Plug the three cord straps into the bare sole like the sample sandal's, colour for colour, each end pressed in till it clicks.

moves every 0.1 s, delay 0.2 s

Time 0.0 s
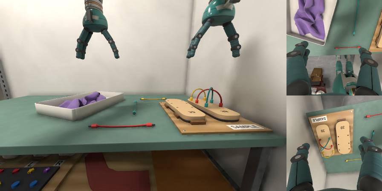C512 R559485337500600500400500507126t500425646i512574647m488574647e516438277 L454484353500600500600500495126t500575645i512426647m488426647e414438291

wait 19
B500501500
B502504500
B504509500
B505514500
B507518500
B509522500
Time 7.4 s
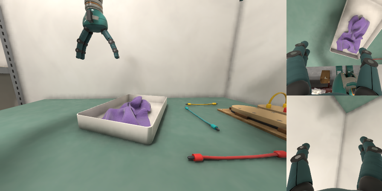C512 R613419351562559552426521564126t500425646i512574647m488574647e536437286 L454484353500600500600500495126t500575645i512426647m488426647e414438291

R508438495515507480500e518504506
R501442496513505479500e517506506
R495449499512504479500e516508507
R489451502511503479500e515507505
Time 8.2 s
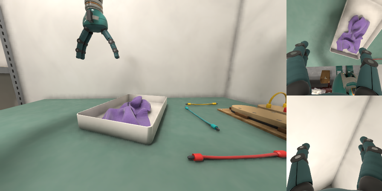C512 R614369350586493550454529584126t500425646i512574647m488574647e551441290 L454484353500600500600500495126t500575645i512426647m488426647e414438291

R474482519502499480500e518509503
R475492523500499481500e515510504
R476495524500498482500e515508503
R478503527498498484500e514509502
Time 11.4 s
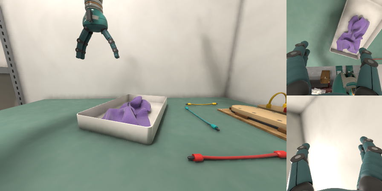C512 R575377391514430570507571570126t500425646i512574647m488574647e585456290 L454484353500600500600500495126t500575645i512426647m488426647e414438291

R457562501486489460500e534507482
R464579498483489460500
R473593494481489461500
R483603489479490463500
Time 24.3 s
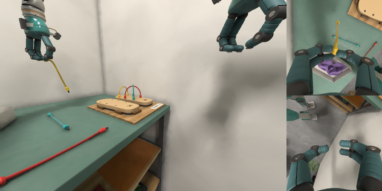C512 R558490311500600500507500600024t500479630i512520630m488520630e612432260 L399490352500600500596500472005t500513628i512490630m488491630e390445279

hold
hold
hold
hold
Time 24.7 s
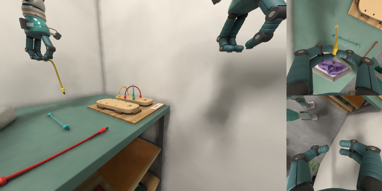C512 R558490311500600500507500600024t500479630i512520630m488520630e612432260 L399490352500600500596500472005t500513628i512490630m488491630e390445279

hold
hold
hold
B500500502
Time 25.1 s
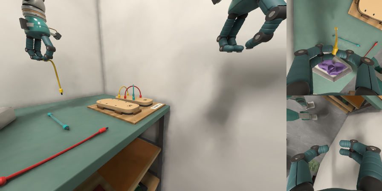C512 R558490311500600500507500600024t500479630i512520630m488520630e612432260 L399490352500600500596500472005t500513628i512490630m488491630e390445279

B501498509
B503496520
B504494531
L500500501 B505493541
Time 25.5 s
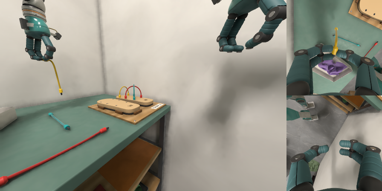C512 R558490311500600500507500600024t500479630i512520630m488520630e612432260 L399490352500600500596500472005t500513628i512490630m488491630e390445280

B507491550
B508489559
B509488566
B510487572
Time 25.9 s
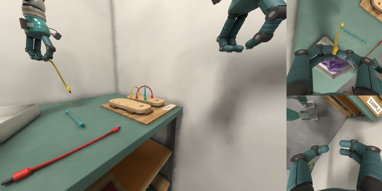C512 R558490311500600500507500600024t500479630i512520630m488520630e612432260 L398490352500600500596500472005t500513628i512490630m488491630e390445280

B510487576
B510487579
L500500500 B511486579
B511486579
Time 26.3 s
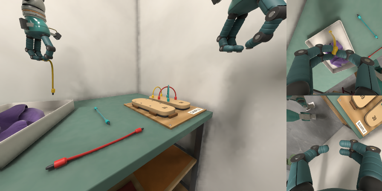C512 R558490311500600500507500600024t500479630i512520630m488520630e612432260 L398490352500600500596500472005t500513628i512490630m488491630e390445279

Lt500490495i500510494m500509494 B510486577
B510487574
B509488568
B508489562
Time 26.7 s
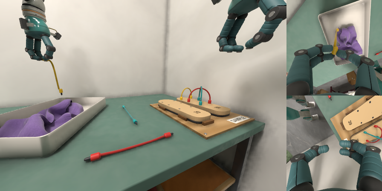C512 R558490311500600500507500600024t500479630i512520630m488520630e612432260 L398490352500600500596500472005t500513628i512490630m488491630e389445279

B507490555
B506492547
B505493537
B504495526
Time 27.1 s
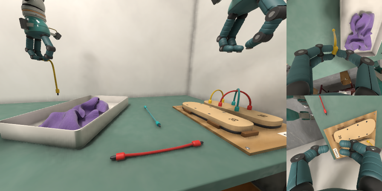C512 R558490311500600500507500600024t500479630i512520630m488520630e612432260 L398490352500600500596500472005t500513629i512490630m488491629e390445279

B502497514
hold
hold
Li500510494m500508496
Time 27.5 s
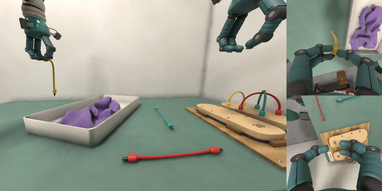C512 R558490311500600500507500600024t500479630i512520630m488520630e612432260 L398490352500600500596500472005t500513629i512490630m488491629e390445279

hold
hold
hold
hold
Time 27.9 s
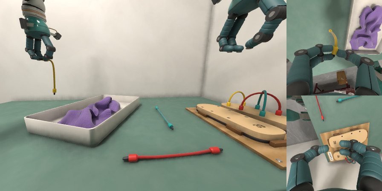C512 R558490311500600500507500600024t500479630i512520630m488520630e612432260 L398490352500600500596500472005t500513629i512490630m488491629e390445280

hold
hold
hold
hold
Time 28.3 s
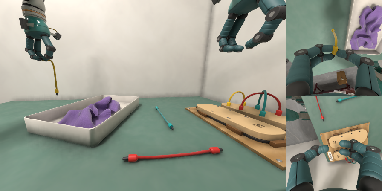C512 R558490311500600500507500600024t500479630i512520630m488520630e612432260 L398490352500600500596500472005t500513629i512490630m488491629e390445280

L522503499503507498500
L545506499506514496500
L555508498507517495500
L554508498506517494500
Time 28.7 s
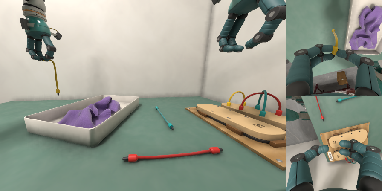C512 R558490311500600500507500600024t500479630i512520630m488520630e612432260 L402490352501600502595500468005t500513629i512490630m488491629e389445279

L553508498506516493500
L553508499507515492500e502501502
L553508499507515491500
L554507498507514490500
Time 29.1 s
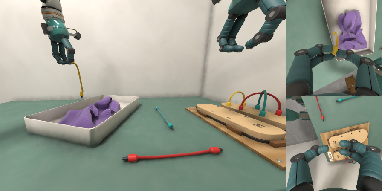C512 R558490311500600500507500600024t500479630i512520630m488520630e612432260 L426494352510599510584497446005t500513629i512490630m488491629e388447279

L553508498506514490500
R499501502500500501500 L552508499506514490500
R494503512500497506500 L553509499507513489500
R488506523499495512500 L553508499507512488500e509509510
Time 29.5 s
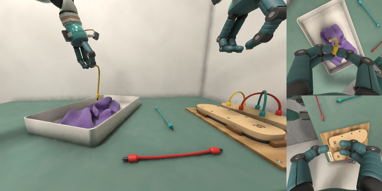C512 R558490311500600500507500600024t500479630i512520630m488520630e612432260 L449497351526595516570493429005t500513629i512490630m488491629e391449282

R485508529499494516500 L553508500506512486500e510512511
R485509531499494516500 L552509500506511485500e509516511
R485509530499494516500 L551509499505510483500e508522511
R485508529500494516500 L552508499505509481500e509525511
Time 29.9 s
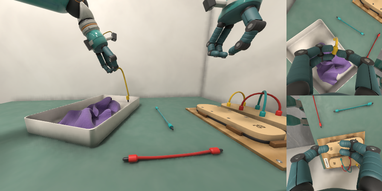C512 R554492319485599499501501600024t500479630i512520630m488520630e611436264 L473501351546587518553490416005t500513629i512490630m488491629e395454287

R484508529500494515500 L553508499505509480500e512528512
R483509529500494514500 L552509499505509480500e515533513
R482509530500496512500 L552511500505508479500e517540512
R480507529500497509500 L552510500506507477500e520546510
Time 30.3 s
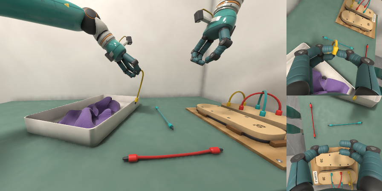C512 R547495332463593495491501600024t500479630i512520630m488520630e607443272 L496504351569571516537485408005t500513629i512490630m488491629e400463292

R478506528500498505500 L550509499505504474500
R478507526 L545509499504501474500
R482506520 L533507500503500479500
R488502513 L521503500502499486500
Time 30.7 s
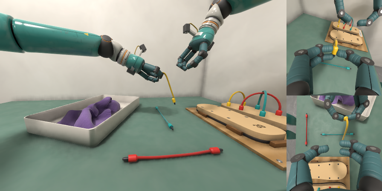C512 R538499345451587492486500599024t500479630i512520630m488520630e598450282 L519507350590543512522482404005t500513629i512490630m488491629e408483296

R495501505 L510502499501499492500
hold
R500500500 L500500500
R500500500500500501500
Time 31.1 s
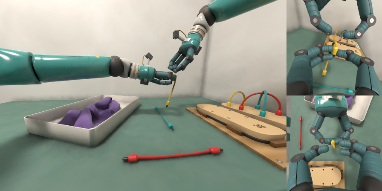C512 R532500351451587492486500599024t500479630i512520630m488520630e590452287 L530509350597521514518480404005t500513629i512490630m488491629e415499295

R500500500
hold
hold
hold
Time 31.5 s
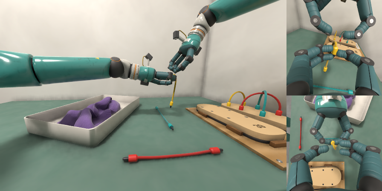C512 R532501351450586493486500599024t500479630i512520630m488520630e590452287 L530509350597520514518480404005t500513629i512490630m488491629e415500295

hold
hold
hold
hold
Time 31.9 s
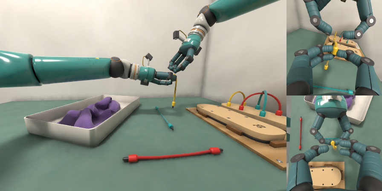C512 R532501351450586493486500599024t500479630i512520630m488520630e590452287 L530509350597521514518480404005t500513629i512490630m488491629e415500295

hold
R501502502498491497500
R500505504496483494500t500505500i500496500m500496500
R497509502495482494500t500506500i500495500m500495500
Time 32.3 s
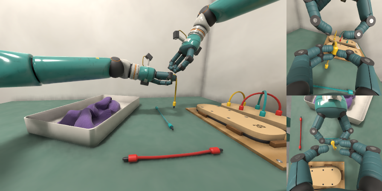C512 R532501351450586493486500599024t500479630i512520630m488520630e590452287 L530509350597521514518480404005t500513629i512490630m488491629e415500295

R496510500496486495500
R497509499498492497500t500503500i500495500m500495500
R498506498499497498500t500503500i500495500m500495500
Ri500495500m500495500
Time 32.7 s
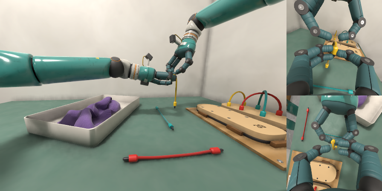C512 R532503351460589477463508593015t500484630i512516630m488516630e575456293 L530509350597521514518480404005t500513629i512490630m488491629e415500295

Rt500503500i500495500m500495500
Rt500504500i500495500m500495500
Rt500504500i500495500m500495500
Rt500504499i500495500m500495500 Lt500489493m500507496
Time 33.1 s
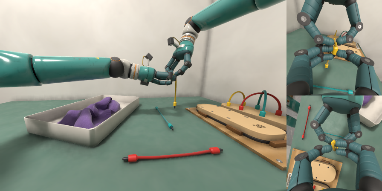C512 R532505351463589475461510592007t500487630i512510630m488510630e572457294 L530509350597521514518480404005t500513629i512490630m488491629e415500295

Rt500505499i500495500m500495500
Rt500505499i500495500m500495500
Rt500501499i500495500m500494499
Rt500503497i500498498m500497498
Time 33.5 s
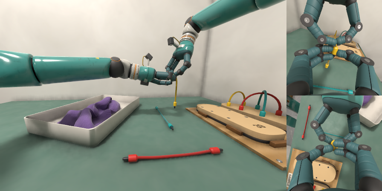C512 R532505351463589475461510592000t500490631i512505631m488506631e572457294 L530509350597521514518480404005t500513629i512490630m488491629e415500295

Rt500507496i500496497m500495497
Rt500510494i500494496m500494495
hold
Lt500490494i500509495m500507497
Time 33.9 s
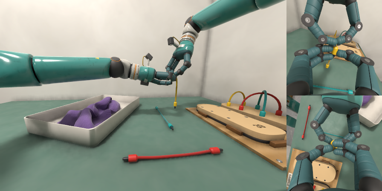C512 R532505351463589475461509592000t500489631i512504631m488505632e572457294 L530509350597521514518480404005t500513629i512490630m488491629e415500295

L499500500t500495498i500504498m500503499
Lt500501500i500500501m500499500
L499500500t500502500i500498500m500498500
L499500500t500503499i500497499m500497499
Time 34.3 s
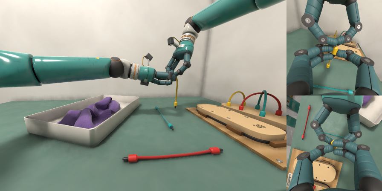C512 R532505351463589475461509592000t500491631i512504631m488504631e572457294 L529509350597521514518480404005t500513629i512490630m488491630e415500295

R499490499503494500500 L492500498t500503499i500496499m500496499
R497476498507486499500 L482501497t500509501i500491500m500491500
R494468496512477497500e491476496 L482504497t500506501m500492501
R494469494514470495500e491474494 L492509498500501500500
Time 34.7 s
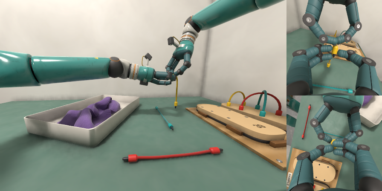C512 R531504351463590475458508591000t500491631i512504631m488504631e572456293 L528509350597521514518480404011t500516629i512487630m488488629e414500295

R497472493514466493500e491475494 L499507499m500497501
R501475494513465490500 L501505500
R502475494514465490500
R502478494514465491500 L500500500
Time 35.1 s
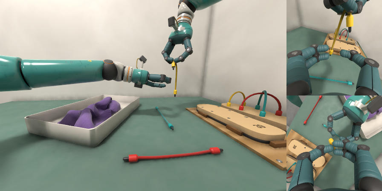C512 R530491349479596480425497567000t500491631i512504631m488504631e569446291 L524512349597521513517480404025t500522630i512479630m488480630e411502293

R504483495512464494500
R505488497509463496500e511488492
R506493499506462498500e511493494
R505496500503462500500e509499497
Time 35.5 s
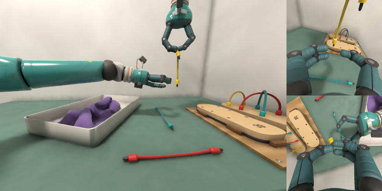C512 R532482347498600494402499519000t500491631i512504631m488504631e571438288 L524512349597521513517480403026t500522630i512479630m488480631e411502293

R505499500500462500500e505503500
R505500501500461500500e503502501
R505500502500461500500
R504500503500461500500
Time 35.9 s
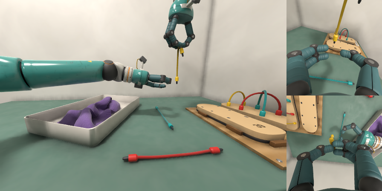C512 R534479347501600500407501463000t500491631i512504631m488504631e574436286 L524512349597521513518480404026t500522630i512479630m488480631e411502293

R504501504500461500500
R503500504500462500500
R503500503500468499500e497501502
R502500502500477499500
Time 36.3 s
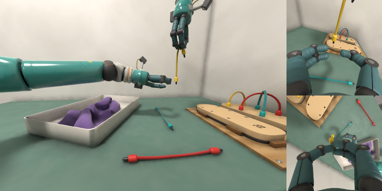C512 R536480348500600500443500418000t500491631i512504631m488504631e575439287 L524512349597521513518480404026t500522630i512479630m488480631e411502293

R501499501500488500500
R500499501
R500500501500499500500
hold
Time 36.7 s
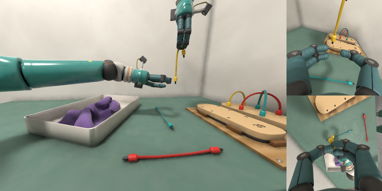C512 R537479349501600500475500403000t500491631i512504631m488504631e574439288 L524512349597521513518480404026t500522630i512479630m488480631e411502293

hold
hold
L507496504494499498500
L515493507489498496500
